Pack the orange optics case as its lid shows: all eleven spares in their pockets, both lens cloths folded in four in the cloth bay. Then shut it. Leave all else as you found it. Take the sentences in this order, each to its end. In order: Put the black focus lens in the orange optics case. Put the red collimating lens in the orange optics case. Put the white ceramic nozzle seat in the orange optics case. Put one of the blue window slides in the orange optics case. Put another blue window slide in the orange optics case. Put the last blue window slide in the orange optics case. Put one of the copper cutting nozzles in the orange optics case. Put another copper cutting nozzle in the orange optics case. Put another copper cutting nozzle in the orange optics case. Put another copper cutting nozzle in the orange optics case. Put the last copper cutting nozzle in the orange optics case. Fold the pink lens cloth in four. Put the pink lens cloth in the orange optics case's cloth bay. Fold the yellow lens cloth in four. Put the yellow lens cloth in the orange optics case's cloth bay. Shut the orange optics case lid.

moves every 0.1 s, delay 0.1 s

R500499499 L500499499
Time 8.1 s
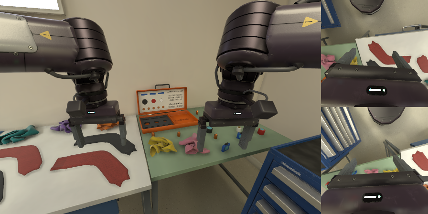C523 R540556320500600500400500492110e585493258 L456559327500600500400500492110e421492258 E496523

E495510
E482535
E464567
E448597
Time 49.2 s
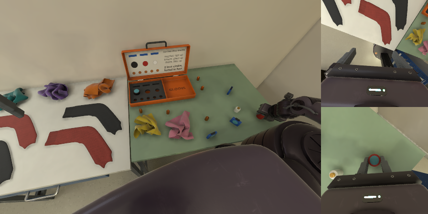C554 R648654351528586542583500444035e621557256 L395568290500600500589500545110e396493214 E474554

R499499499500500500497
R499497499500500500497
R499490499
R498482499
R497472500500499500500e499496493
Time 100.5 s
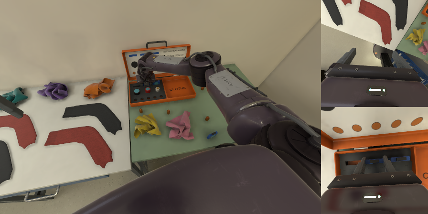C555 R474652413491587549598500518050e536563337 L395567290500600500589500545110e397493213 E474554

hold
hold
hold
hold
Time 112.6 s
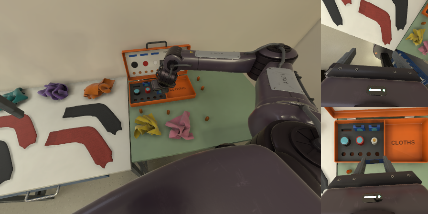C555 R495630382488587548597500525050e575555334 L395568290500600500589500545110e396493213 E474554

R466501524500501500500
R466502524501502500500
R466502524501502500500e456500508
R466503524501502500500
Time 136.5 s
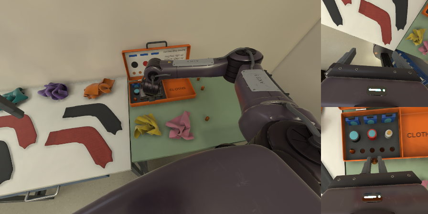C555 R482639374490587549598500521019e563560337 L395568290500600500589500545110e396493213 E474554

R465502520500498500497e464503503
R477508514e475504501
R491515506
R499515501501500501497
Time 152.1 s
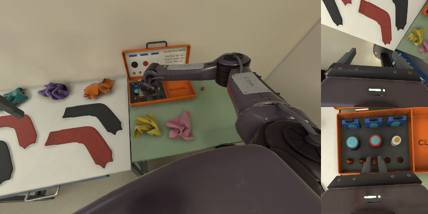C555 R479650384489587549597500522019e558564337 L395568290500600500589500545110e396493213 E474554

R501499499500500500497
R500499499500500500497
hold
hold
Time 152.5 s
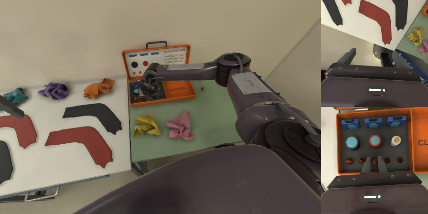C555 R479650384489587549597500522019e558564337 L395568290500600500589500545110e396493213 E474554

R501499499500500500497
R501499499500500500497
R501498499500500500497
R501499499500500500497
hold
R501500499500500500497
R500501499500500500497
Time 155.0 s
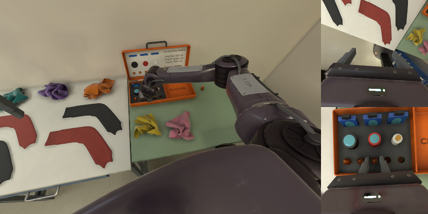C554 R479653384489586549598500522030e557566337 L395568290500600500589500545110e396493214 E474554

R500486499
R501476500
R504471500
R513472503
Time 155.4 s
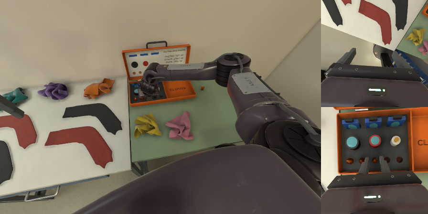C555 R479647383489586549597500522030e558563337 L395568290500600500589500545110e396493213 E474554

R525478506500501500500
R536487509
R543495510499502500500
R546498511
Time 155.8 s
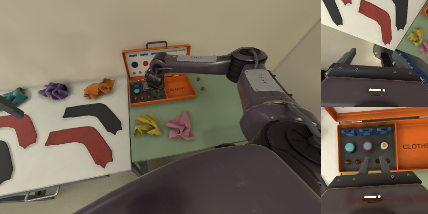C555 R489638386489586549598500522030e568559336 L395568290501600500589499545110e397493213 E474554

R546499511500501500500e533492488
R546499511501502500500
R545498511
R546498511500502500500
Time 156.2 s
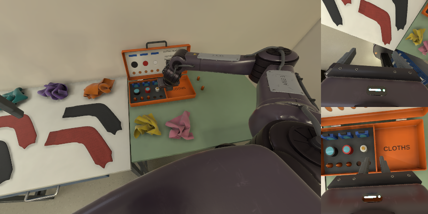C555 R509637391491586549598500519030e583556330 L395567290501600500589500545110e396493213 E474554

R546498511
R545498511500502500500
R545499511
R545499511500501500500
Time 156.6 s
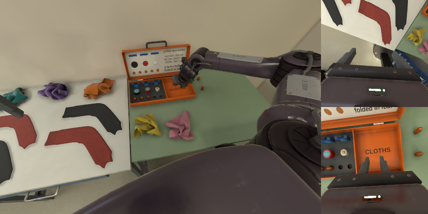C555 R529637397492587549599500516030e595555322 L395567290500600500589500545110e396493213 E474554

R545498511500502500500
R545498510500502500500
R545499510500502500500
R543501510
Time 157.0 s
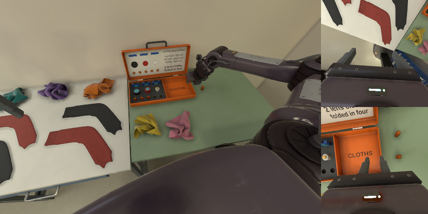C555 R552637403493587549599500513030e604553313 L395567290500600500589500545110e396493214 E474554

R539504510501501500503
R532510507501502500500
R525513505500502500504
R517512504
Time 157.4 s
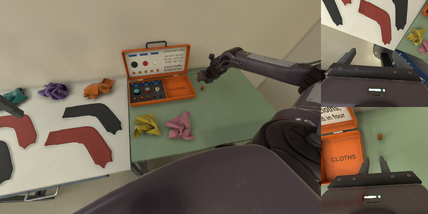C555 R567639407494587550599500511030e606553311 L395567290500600500589500545110e396493214 E474554

R511508503
R506504500
hold
hold
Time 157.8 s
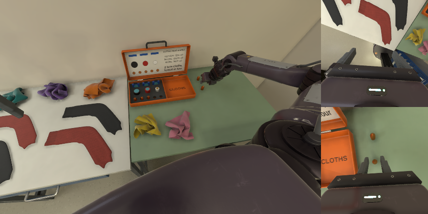C555 R572644408494587549599501511034e606554311 L395567290500600500589500545110e396493213 E474554

hold
hold
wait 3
R498498498
hold
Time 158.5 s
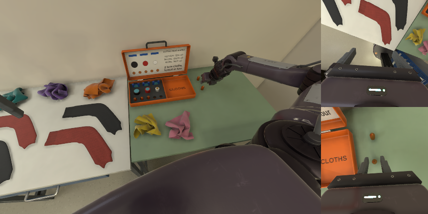C555 R572644408494587550599500511034e606554311 L395567290500600500589500545110e396493214 E474554

hold
hold
R499506498
R499513498
R499515498e495501506
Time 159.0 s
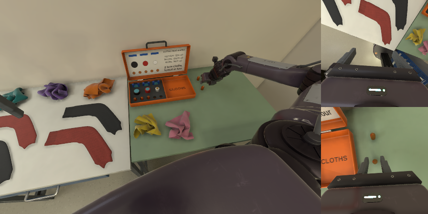C554 R572646408494587549599500511034e606555311 L395567290500600500589500545110e396493214 E474554

R499515498
R498514498
R499514497
R500508497
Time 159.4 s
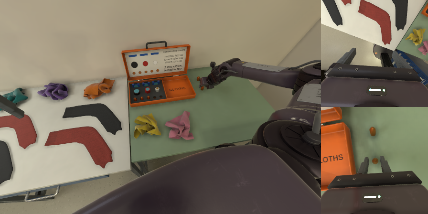C555 R571653408494587549599500511034e604556313 L395568290500600500589500545110e396493214 E474554

hold
hold
hold
R500498499500500500497
hold
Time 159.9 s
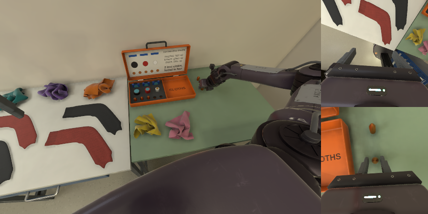C555 R572655407494587549599500511034e604556313 L395568290500600500589500545110e396493214 E474554

R499499499
R499499499500500500497
hold
R500498499501500500497
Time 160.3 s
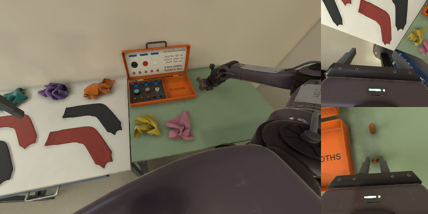C555 R572655407494587549599500511029e604556313 L395568290500600500589500545110e396493214 E474554

hold
R500499498500500500497
hold
R499499499500500500497
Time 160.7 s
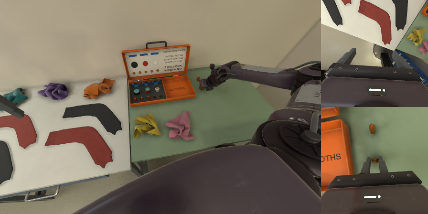C555 R572655407494587550599501511023e604556313 L395568290500600500589500545110e396493214 E474554

hold
R500499499500500500497
hold
R500499498500500500497
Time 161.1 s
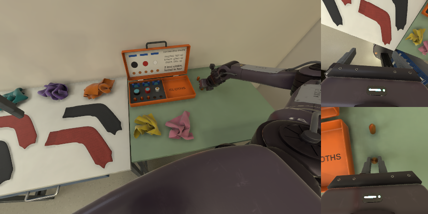C555 R572655407494587550599501511020e604556313 L395568290500600500589500545110e396493214 E474554

R499499498500500500497
R499499499500500499497
R499499499500500499497
R500499499500500500497
R500499499500500500497
R500499499500500500497
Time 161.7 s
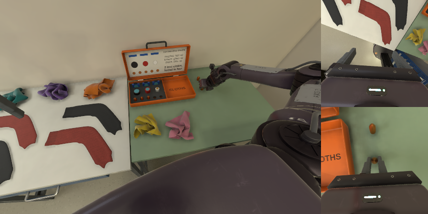C555 R572655407495587549599500511019e604557314 L395568290500600500589500545110e396493214 E474554

R500499499500500500497
R500495499500500500497
R500488499501500500497
R499478499501500500497
R499469499
R492467497500500500497
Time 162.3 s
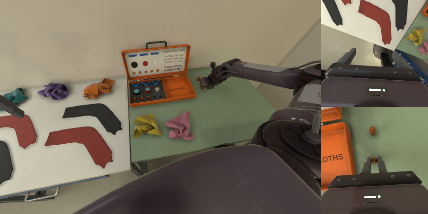C555 R572650407495586550599500511019e605555312 L395568290500600500589500545110e396493213 E474554

R481471494
R470480492500499500500
R462491490500498500500
R458498488500498500500
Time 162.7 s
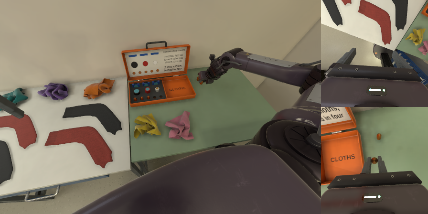C554 R564638406494586550599500511019e606553311 L395568290500600500589500545110e396493214 E474554

R457500487500498500500
R457499487e485502516
R458499487500499500500e484501517
R457499488500498500497e482502518
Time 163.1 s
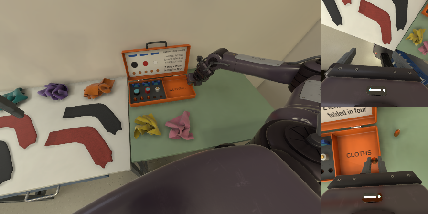C555 R545638400493587549599500514019e602554316 L395568290500600500589500545110e396493214 E474554

R457500487500498500500e480503518
R458499487500498500500
R458500486500498500497
R457500487500498500497
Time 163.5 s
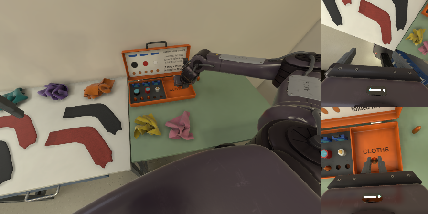C555 R524639395491587549599500517019e592556325 L395568290500600500589500545110e396493213 E474554

R458499488500498500497
R458499488500498500497
R458499487500498500497
R458500487500498500497e466503515
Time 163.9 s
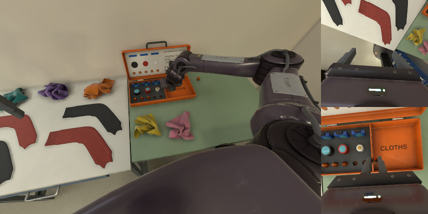C555 R508639390490587549598500520019e583558330 L395568290500600500589500545110e396493213 E474554

R458502487500498500497e464502514
R467506491500499500497
R483512495500500500497
R496515498500500500497
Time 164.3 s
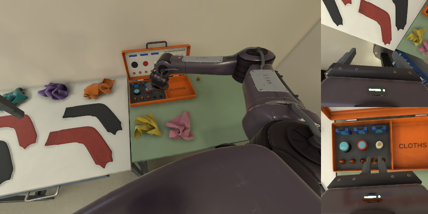C555 R490641385489587548598500522019e568560336 L395568290500600500589500545110e397493213 E474554

R501513500501499500497
R501511500501499501497
R500509499500500501497
R501507499500500500497
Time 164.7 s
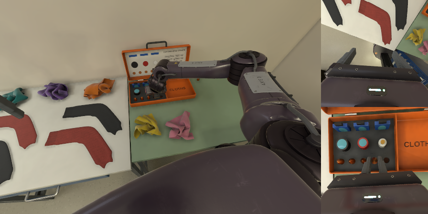C555 R489647385488586549597500523019e567562336 L395568290500600500589500545110e396493213 E474554

R500505499500500500497
R501503499
hold
R501499499
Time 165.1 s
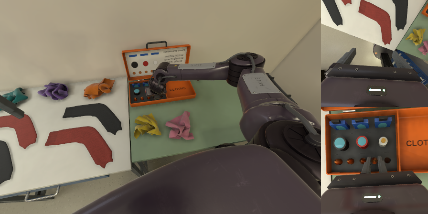C555 R489650385489587549597500522019e567563335 L395568290500600500589500545110e396493213 E474554

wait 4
R501499499500500500497
R501499499500500500497
R501499500500500500497
R501499500500500500497
R501499499500500500497
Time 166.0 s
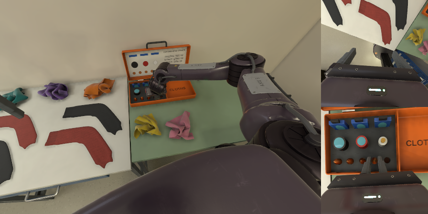C555 R490650386489587549597500522019e567563335 L395568290500600500589500545110e396493213 E474554

R500499499500500500497
R500499499500500500497
R501499499500500500497
R501499499500500500497
R501499499501500500497
R500499499501500500497
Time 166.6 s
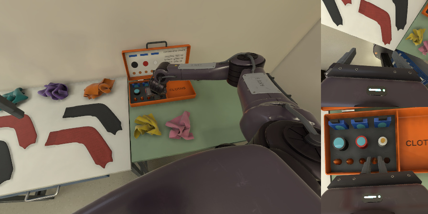C555 R490650386489587549597500522019e567563335 L395568290500600500589500545110e396493213 E474554

R500500499500500500497
R500502499
R501504499500500500497
R501504499500500500497
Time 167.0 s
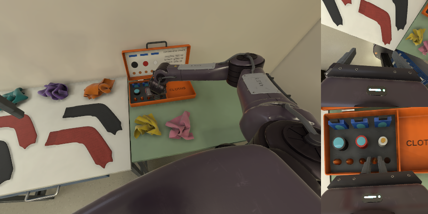C555 R489650386489587549597500522019e567563335 L395568290500600500589500545110e396493213 E474554

R500504499500500500497
R500505499500500500497
R501505499500500500497
R501502499500500500497
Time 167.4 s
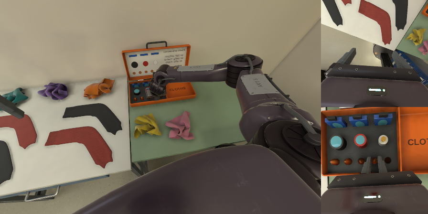C555 R490653386489587549597500522019e566564335 L395568290500600500589500545110e396493213 E474554

R500500498500500501497
hold
R500500499500500500500
hold
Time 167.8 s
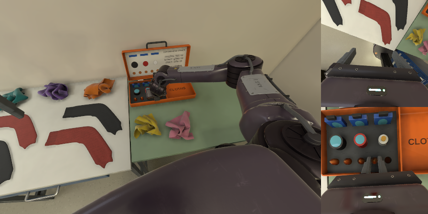C555 R489653386488587549597500522019e567565335 L395568290500600500589500545110e396493213 E474554

R501500499500500500511
hold
hold
hold
hold
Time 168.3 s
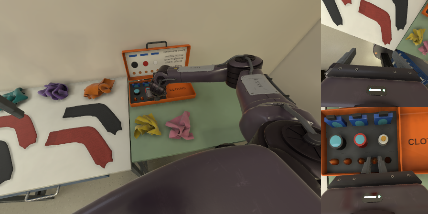C555 R489653386489587549597500522022e567565335 L395568290500600500589500545110e396493213 E474554

hold
hold
hold
R501493500
R501485500
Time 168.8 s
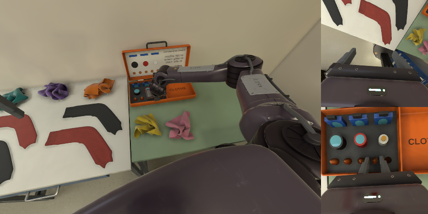C555 R490652385489587549597500522030e567564335 L395568290500600500589500545110e396493213 E474554

R501475500
R504470500
R514471507500501500500
R527479513500502500500
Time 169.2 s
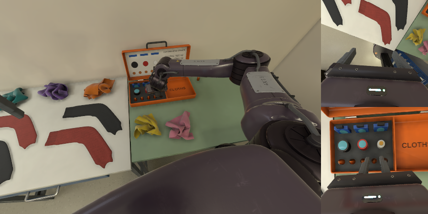C555 R491642386488587549597500522030e569561335 L395568290500600500589500545110e396493213 E474554

R538488518500502500500
R543496521500502500500
R545498522500503500500e523494490
R545498522500503500500e520494490
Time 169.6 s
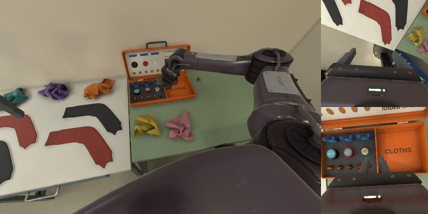C555 R508638395490587549598500519030e579558332 L395568290500600500589500545110e396493213 E474554

R544498522500503500500e519497490
R545499521500503500500e518497490
R545499521500503500500
R544498521500503500500
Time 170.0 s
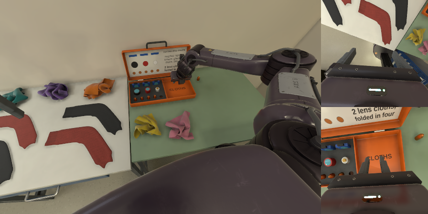C555 R528638405493587549599500514030e589555327 L395568290500600500589500545110e396493213 E474554

R544498521501502500500
R544498522501502500500
R544498522500503500500
R544498521500503500500
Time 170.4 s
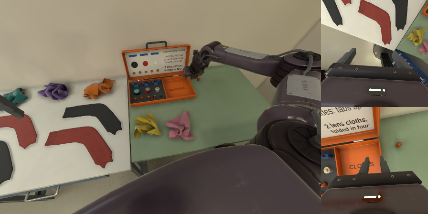C555 R547637415494587550599500511030e594555323 L395568290500600500589500545110e396493213 E474554

R541501521500503500500
R536504522500503500503
R526508522
R518512520501501499504
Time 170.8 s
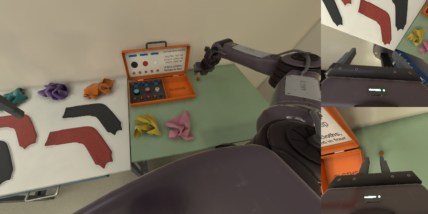C555 R564639425496587549600501506030e593556323 L395568290500600500589500545110e396493213 E474554

R511512515501501499500
R507509509
R503503504
hold
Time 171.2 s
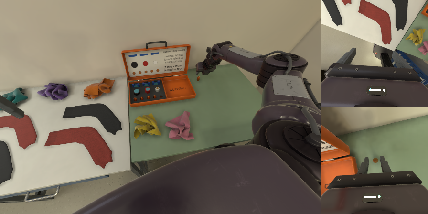C555 R569644432497587550600500506034e587559327 L395568290500600500589500545110e396493213 E474554

hold
hold
hold
hold
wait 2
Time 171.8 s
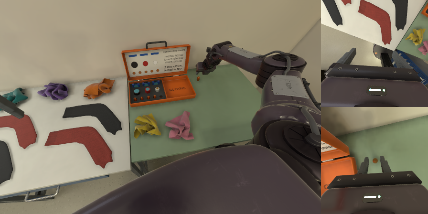C555 R569644432497587550600500506034e587559327 L395568290500600500589500545110e396493213 E474554

R499499497
hold
hold
hold
R499505499
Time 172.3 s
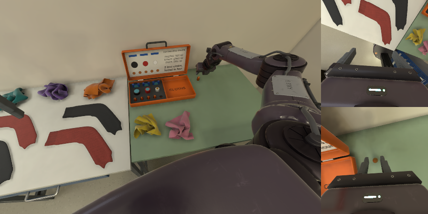C555 R569644432497587550600500505034e587559327 L395568290500600500589500545110e396493213 E474554

R500512499
R500515499
R500515498
R500514498
